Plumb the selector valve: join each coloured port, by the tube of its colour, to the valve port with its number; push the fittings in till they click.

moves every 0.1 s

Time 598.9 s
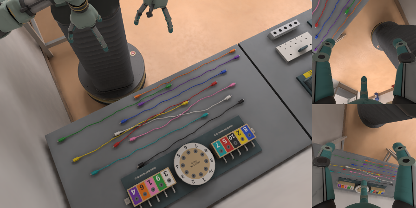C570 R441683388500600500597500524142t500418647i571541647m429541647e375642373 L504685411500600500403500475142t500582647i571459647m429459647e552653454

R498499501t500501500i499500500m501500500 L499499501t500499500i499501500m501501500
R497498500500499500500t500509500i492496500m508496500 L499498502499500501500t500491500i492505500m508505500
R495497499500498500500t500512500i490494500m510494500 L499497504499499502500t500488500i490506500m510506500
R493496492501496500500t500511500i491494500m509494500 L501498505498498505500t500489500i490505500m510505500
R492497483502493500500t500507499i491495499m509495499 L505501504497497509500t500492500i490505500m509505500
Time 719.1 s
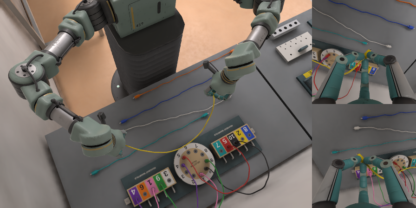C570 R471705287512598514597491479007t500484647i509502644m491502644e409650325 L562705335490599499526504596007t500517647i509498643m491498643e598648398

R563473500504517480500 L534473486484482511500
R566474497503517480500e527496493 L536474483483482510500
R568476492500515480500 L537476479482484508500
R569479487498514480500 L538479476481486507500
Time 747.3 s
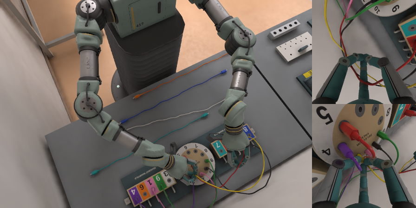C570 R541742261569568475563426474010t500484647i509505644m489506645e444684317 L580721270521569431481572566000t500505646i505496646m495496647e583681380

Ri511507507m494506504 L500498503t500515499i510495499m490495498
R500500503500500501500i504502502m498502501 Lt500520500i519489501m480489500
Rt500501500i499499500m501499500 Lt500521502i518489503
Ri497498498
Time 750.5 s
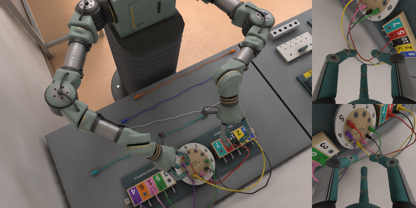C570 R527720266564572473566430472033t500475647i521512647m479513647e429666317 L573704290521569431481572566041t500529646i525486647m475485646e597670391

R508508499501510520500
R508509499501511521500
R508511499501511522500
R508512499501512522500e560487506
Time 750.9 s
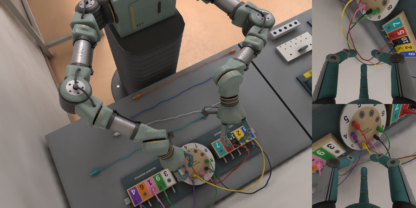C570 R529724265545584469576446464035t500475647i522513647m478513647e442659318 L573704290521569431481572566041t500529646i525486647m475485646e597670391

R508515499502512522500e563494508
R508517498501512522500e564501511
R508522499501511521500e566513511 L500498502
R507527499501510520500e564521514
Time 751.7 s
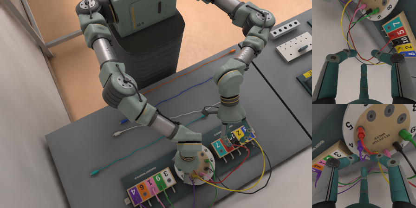C570 R532740264504594467582478447035t500475647i522513647m478513647e474665323 L573704290521569431481572566041t500529646i525486647m475485646e597670391

R494514500
R489507498
R485502497e490509495
R482499496e485508494
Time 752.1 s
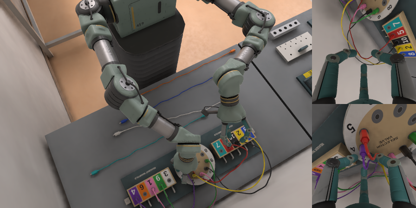C570 R530744263502594466581479446035t500475647i522513647m478513647e473667323 L573704290521569431481573566041t500529646i525486647m475485646e597670391

R481499496
R481498496
R482498496
R483497496i500499500
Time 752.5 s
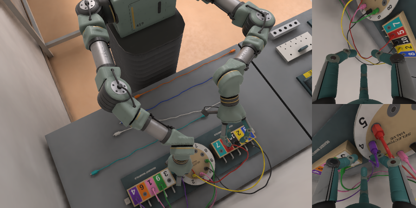C570 R525744261502594466581479446035t500475647i522513647m478513647e468668321 L573704290521569431481572566041t500529646i525486647m475485646e597670391

R490493500
R497488503
R502479508
R504471512
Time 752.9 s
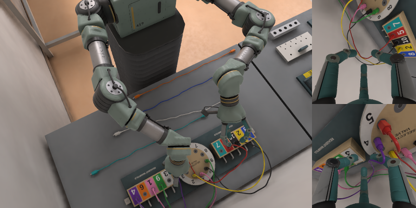C570 R523742261502594466581479446035t500475647i522513647m478513647e465666320 L573704290521569431481572566041t500529646i525486647m475485646e597670391

R502465515
R498463516
R494463516i499500500
R491465516e489474503
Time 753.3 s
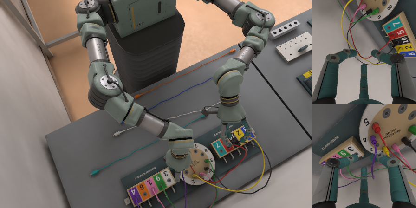C570 R523731265502594466581478446035t500475647i523513647m478513647e462658321 L573704290521569431481573566041t500529646i525486647m475485646e597670391

R491470514
R492476513
R494484509
hold
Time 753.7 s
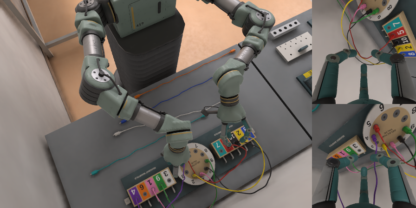C570 R521723269503594466581478446035t500475647i522513647m478513647e458651321 L573704290521569431481573566041t500529646i525486647m475485646e597670391

hold
hold
hold
hold
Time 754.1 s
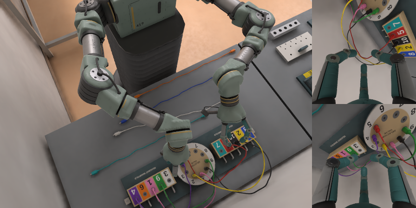C570 R520723269502594466581479446035t500475647i522513647m478513647e458650322 L573704290521569431481572566041t500529646i525486647m475485646e597670391

hold
hold
hold
hold
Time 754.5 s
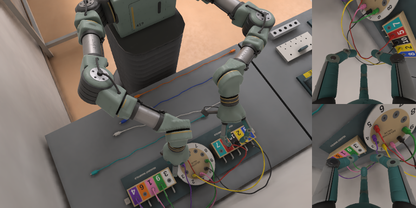C570 R520723269502594466581479446035t500475647i522513647m478513647e458650322 L573704290521569431481573566041t500529646i525486647m475485646e597670391

hold
hold
hold
hold
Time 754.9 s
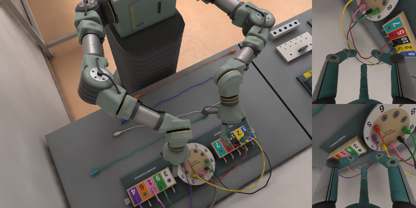C570 R520723269502594466581479446035t500475647i522513647m478513647e458650322 L573704290521569431481572566041t500529646i525486647m475485646e597670391

hold
hold
hold
R497497504501499501500t500506500i495497500m505497500 L500498506502501500500t500496500i496502500m503502500
R495497507501497502500 L501499511504503499500t500489500i490506500m509506500
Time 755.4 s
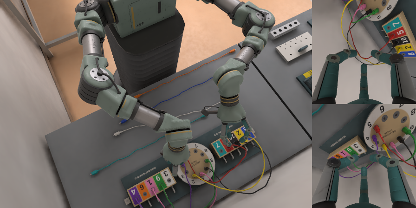C570 R520723270502594467582479446029t500478647i519512647m480512647e458650322 L573704291521569431481572567037t500526646i523487647m477486646e597670391

R490498514502494505500t500506500i495497500m505497500 L502501521509507497500t500489500i490506500m509506500
R485500520503491508500t500505500i495497500m505497500 L503506531513510495500t500495500i495503500m508505500
R481503525504490510500t500505498i494496497m507496497 L504510538516512493500t500496500i496502500m504502500
R479506527504489511500t500514493i483490490m518489490 L504513542518514492500t500497499i496502498m503501499
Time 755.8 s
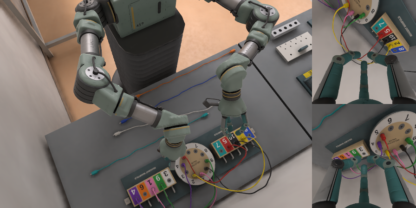C570 R516723275498595469587487453013t500485646i512507645m487507645e455648322 L574707299518577438492564577018t500517646i515491647m485492646e601668394

R478507528504488512500t500504499i495497498m505497498 L504514544519514492500t500489495i485508492m512507493
R478508528504488512500t500507497i491495495m509495495 L505515544520515492500t500497499i495503498m505503498
R478509528505488512500t500493503i507504504m494504504 L505516545520515492500t500492496i490506494m511506494
R477510528505488512500t500494503m494504504 L505517545520515492500t500506503i506497504m494497504
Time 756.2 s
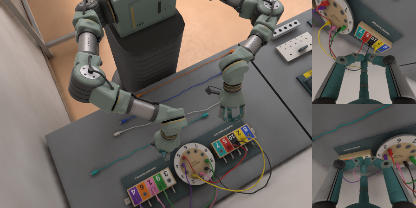C570 R509726283489596473593500464006t500488645i509505644m491505644e452647322 L576712313517586453510546588000t500510643i506497642m493496642e605665399

R477510528505487513500i506504504 L504518545520514492500t500505503i507496504m494496504
R477510529505487513500 L505518544520514492500
R478510529505488512500 L504519544521514492500
R478511529505488512500 L505518544520515492500
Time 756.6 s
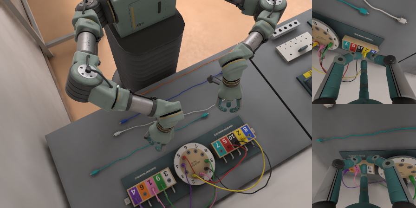C570 R502730292480595476596514478014t500484647i513508647m487507647e450646322 L577718327518593469527526593014t500515647i513493646m487492647e607663402

R477511528504488512500e497508497 L505519544520514492500
R477512528504488512500e496510496 L505519544520515492500
R477512528504488512500e499508497 L504520544520514492500
R477512528505488512500e501506498 L504520545520514492500
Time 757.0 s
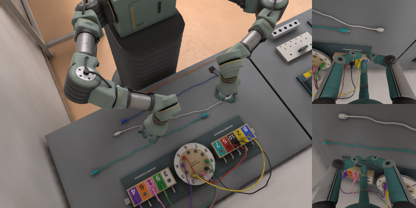C570 R495734300472593476596527491015t500484647i513508647m487507647e449647321 L579725340523596486543503590015t500516647i513493646m487492647e608662404

R477512528505488512500 L504520545520514492500
R477512528505488512500 L505520545520514492500
R477513528505488512500 L505521544520515492500
R477514528505488513500e505511497 L505522544520515492500
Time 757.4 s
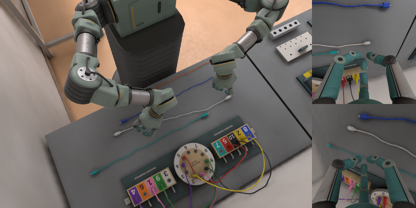C570 R488738309463590477592539505015t500484647i513508647m487507647e449648321 L581731354530595502555481581015t500516647i513493646m487492647e609662405

R477514528505488513500e502517495 L505523544520515492500
R477515528504487512500 L504523545520514492500
R477515528504487512500 L504524545520514492500
R477517529504487512500 L504524545520514491500
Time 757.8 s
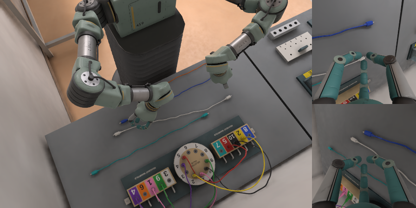C570 R481743317455586475584550519015t500484647i513508647m487507647e450652320 L583739368539591516564461566015t500516647i513493646m487492647e609663404

R478517529504488512500 L504526544520514492500
R479519528505489512500 L503527542519514492500
R482520526504490510500 L501527537517513493500
R486519522503491509500e513524497 L500526531514511494500
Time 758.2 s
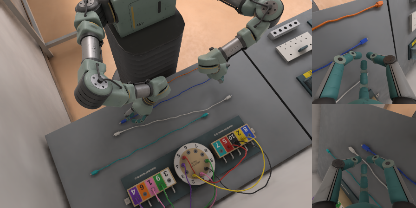C570 R474749325448581473575559531015t500484647i513508647m487507647e455656319 L584747381550583526569444546015t500516647i513493646m487492647e607666401

R491517517502494506500e509526497 L498522521510508496500
R496514512502496504500e506524497 L497517514
R499509507e502518498 L497510507503502499500
R500505504 L497505503502501499500
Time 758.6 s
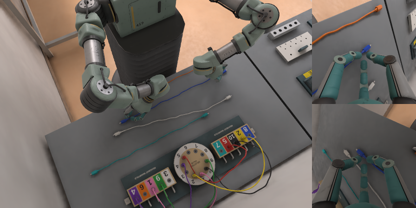C570 R473753328445579472570561536015t500484647i513508647m487507647e457662319 L583752385554579529569439539015t500516647i513493646m487492647e605671399

hold
hold
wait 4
R500499500 L500499500
hold
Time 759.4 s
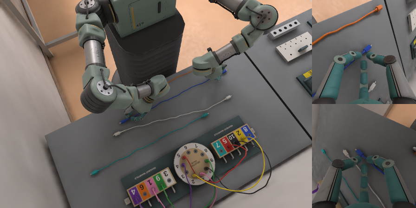C570 R473753329445579472570561536015t500484647i513508647m487507647e457663319 L583753385554579530569438538015t500516647i513493646m487492647e604672398

hold
L499499500
hold
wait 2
R496499499 L502500502
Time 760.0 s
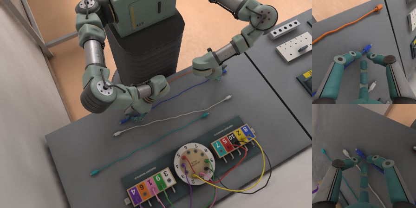C570 R473754328445579472570561536015t500484647i513508647m487507647e457663319 L583753385554579530569438538015t500516647i513493646m487492647e604672398

R493500497 L505501504499501500500
R488502495499499500500 L510503507
R485505493 L513505510499502500500e513512515
R485509494499498500500e483515496 L513510509500502500500
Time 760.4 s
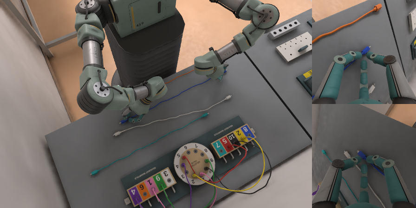C570 R470755327445579472570562536015t500484647i513508647m487507647e454664318 L586754387554579529570439537015t500516647i513493646m487492647e606673400

R488512495e482518495 L510513508500502500500
R492512497e485521496 L506513505
R496510498e489519497 L503510503
hold
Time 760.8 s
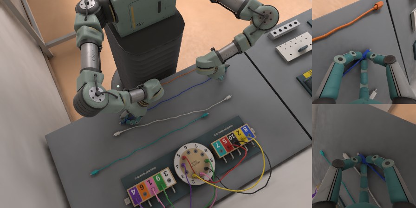C570 R468758325446579471570562537013t500484647i513506646m488506646e450669317 L588758388555579528570439536013t500516647i513494646m487494646e609677403

Rm499501500
Ri501503501m498503501 Li501497501
hold
Ri502505502m498504502 Li502496502m498496502
Rm497505502 Li502495502
Ri502506502m497506502 Li490504497m510504497
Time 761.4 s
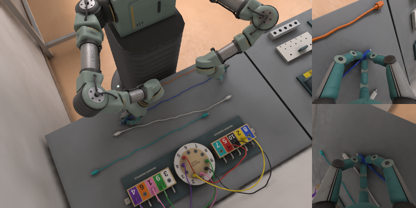C570 R468758325446579471570562537012t500484647i512505645m488505645e449671317 L588758388555579528570439536012t500516647i512495645m488495645e609678403

Li481509488m519509488
Ri503507503m497507503 Li483508489m517508489
Ri503508503 Li486505491m514505491
Rm496508503 Lt500497499i487503492m513502492
Ri503508503
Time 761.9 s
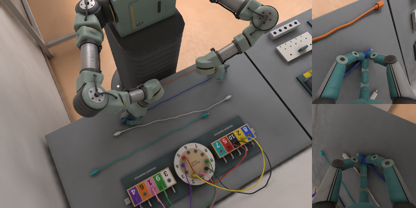C570 R468758325446579471570562537012t500484647i512505646m488506645e449671317 L588759388555579528570438536007t500517647i509499643m492499643e608678403

Ri503509503m495508503 Lm512502493
Rm495509504
Ri504510504
hold
Ri504510504m494510504
Ri505511504
hold
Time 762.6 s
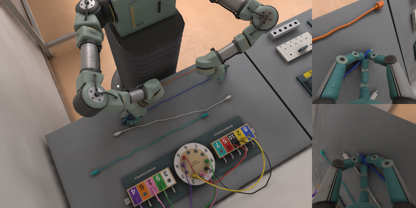C570 R468758325446579470570562537013t500484647i512506646m488506646e449670317 L588759388555579528570438536007t500517647i509498643m492499643e608678403

Rm493510504
Ri505512503
Ri490495497m510495497
Ri482491488m518490488
R498503501
Ri486495491m513495491
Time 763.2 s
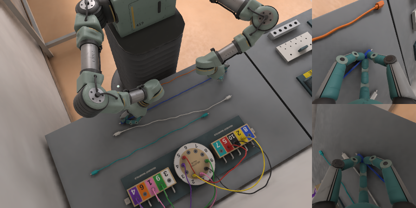C570 R468759325446579471570562537007t500483647i509501644m492501644e449671317 L588759388555579528570438536007t500517647i509498643m492498643e608678403

Rt500502499i488498493m512498493
Ri488498494
Ri489498494m511498494
hold
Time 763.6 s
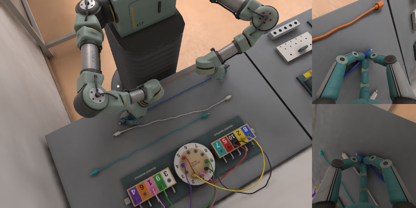C570 R468759325446579471570562537007t500483647i509502644m491502644e449671317 L588759388555579528570438536007t500517647i509498643m492498643e608678403

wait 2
R500492501 L499492500
R501483501501501499500 L498483499499499501500
R506465501501504496500 L497465495498496502500
R511450500502507493500 L497450492495493505500
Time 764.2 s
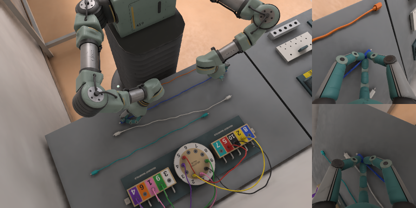C570 R468755325446579472570561536007t500483647i509502644m491502644e449668317 L588755388554579528570439537007t500517647i509498643m491498643e609675403

R518441499502512490500 L498441487493488507500
R521439497503515487500e478456507 L500439484491485510500e512458525
R524443495503518485500 L502443482489482512500
R524449494504519483500 L504449481489481513500
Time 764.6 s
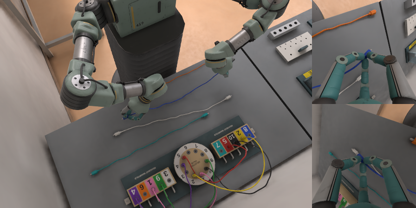C570 R474738325453586481582551527007t500483647i509502644m491502644e443653319 L587738383543586528569449552007t500517647i509498643m491498643e612661409

R525455493504519483500 L504455480488481513500
R524459493504519483500 L505459480488481512500
R524462492504519483500 L505462479488481512500
R525464492503519483500 L505464479488481512500
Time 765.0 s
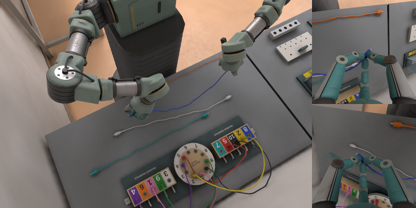C570 R482725323466594493593534511007t500483647i509502644m491502644e436646321 L589725376525594523562466571007t500517647i509498643m491498643e615654418

R526466491503519483500 L506466478488481513500
R527468491503519483500 L506468478488481513500
R528469491504519483500 L506469477488481513500
R529470490504519483500 L506470476488481513500
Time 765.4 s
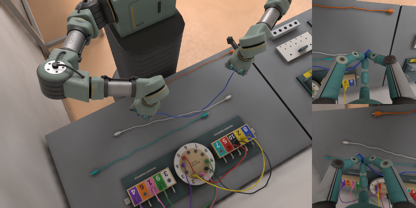C570 R491715320483599501598517492007t500483647i509502644m491502644e432642323 L590715369508599515550483585007t500517647i509498643m491498643e617651423

R530470490504519483500 L506470474488481512500
R532471489503519483500 L507471472488481512500
R534472488502519482500 L507472470487481512500
R535473486502519482500 L508472468486481512500
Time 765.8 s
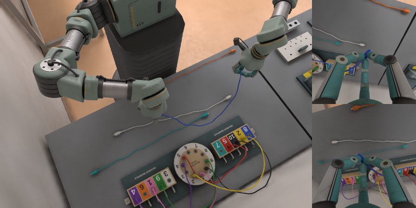C570 R501707317502600507596500473007t500483647i509502644m491502644e431641323 L592707360493600502532500595007t500517647i509498643m491498643e618650426

R538473484501518482500 L508473466486481511500
R540474482500518481500 L509474463485482511500
R544476479498517481500 L511476458483483510500
R546478476497516480500 L512478454482484508500
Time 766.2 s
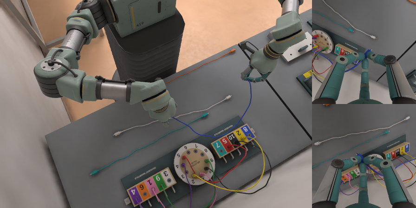C570 R514699311522597505587482455007t500483647i509502644m491502644e432641323 L594699348482597485512518598007t500517647i509498643m491498643e618651426

R548480471494514480500 L515480449479486506500
R549483467490512479500 L517483445478488503500
R549488463487509480500 L519488442476491500500
R548493460484507481500 L520493441475493497500
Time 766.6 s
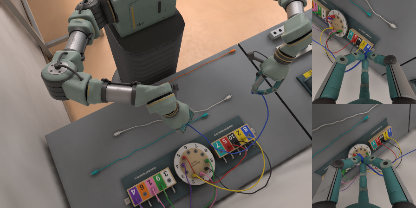C570 R530694301542590493574461446007t500483647i509502644m491502644e437644322 L599694331481590462498539592007t500517647i509498643m491498643e617654423

R546501459481504482500 L521501442475495494500
R544510459479503484500 L521510444475497492500
R540525462478501485500 L520525448476498491500
R535539466479501487500 L517539454478499490500
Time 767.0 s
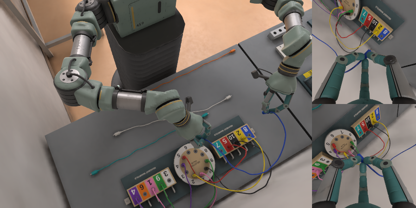C570 R545696287556579474564439453007t500483647i509502644m491502644e443651320 L606696312489579439497561579007t500517647i509498643m491498643e617663418

R527554476483500490500 L512554466482500491500
R519564486487500493500 L507564478486500493500
R510570496491499495500 L501569491490500495500
R504570504494499497500 L497569500
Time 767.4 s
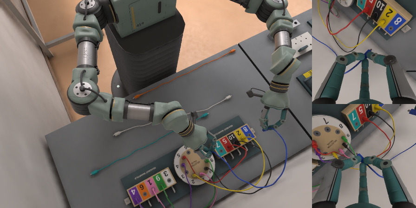C570 R552710280562569463558428462007t500483647i509502644m491502644e446665317 L610710303494569428502572569007t500517647i509498643m491498643e617677417

R499563508e503543497 L495562505497500498500
R496553510498500499500 L494553507
R496539509 L494539507499500499500
R496527507 L495526506
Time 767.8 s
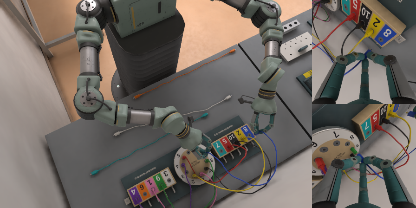C570 R552731282564566461557425465007t500483647i509502644m491502644e446677316 L609731304496566425503575566007t500517647i509498643m491498643e617688419

L497514505
hold
R499501502 L499501502
hold
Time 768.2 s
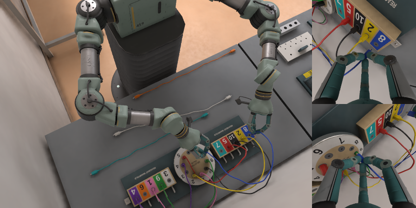C570 R552735283564566461556425466007t500483647i509502644m491502644e446680316 L609735305496566425503575566007t500517647i509498643m491498643e617690420

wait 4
L498498501
hold
hold
R498501501 L498500501e498498496
R498503501 L498502501501500500500
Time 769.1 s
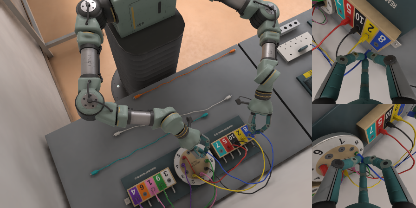C570 R552735283564566461556425466007t500483647i509502644m491502644e446680316 L608735305496566425503575566007t500517647i509498643m491498643e617690420

R498506501 L498505501
R498507501500500499500 L498508501502500500500
R498508501 L498509502
R498509501 L498509502
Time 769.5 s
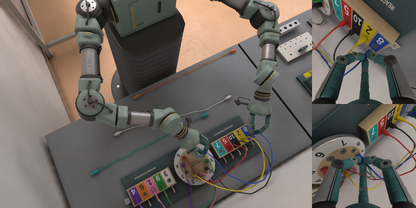C570 R552737283564566461556425466007t500483647i509502644m491502644e446682317 L608737305496567426503574567007t500517647i509498643m491498643e617690419

R498508501 L498507502501500500500
R499506501 L498506501
R499505502 L498505501
R499505502 L498505501
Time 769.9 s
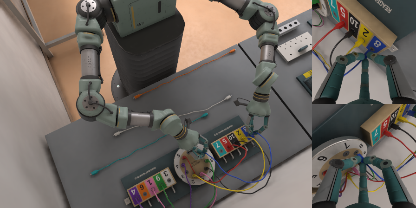C570 R552740283564566461556425466007t500483647i509502644m491502644e446684317 L608740305496568427503574568007t500517647i509498643m491498643e617691419

R499506502 L499505501
R499507501 L498506501
R498508501 L499508501
R498508501 L499509502
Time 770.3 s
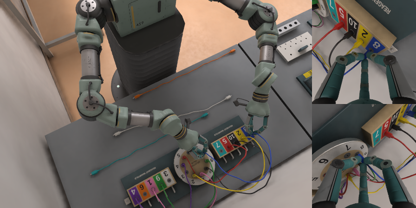C570 R552741283565565461556424466007t500484646i509503644m491503644e446685317 L608741305496567426503574567006t500516647i509497644m491497644e616692419

R498507501
hold
R499506501500500501500
Ri489495493m511495493
hold
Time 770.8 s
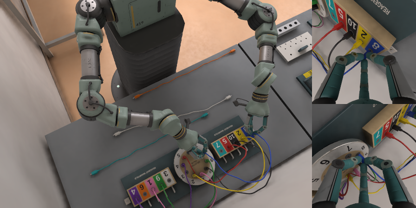C570 R551742283565565460555424466007t500485646i509504644m491504644e446686317 L608742305496567426503574567006t500515646i509496644m491496644e616693419

L499506501
hold
R498509501 L499510502
R497513502 L499513504
